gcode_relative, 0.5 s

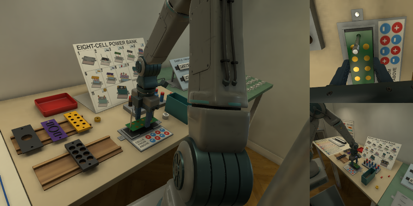R 456 -127 845, 0 0 -100, -99 -14 0, 48. Camera -66 250 1282, 68 -55 -48, -58 -81 12

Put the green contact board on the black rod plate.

G91 G1 X0.4 Y0.0 Z-16.1 A0.0 B0.0 C0.0 S37.7
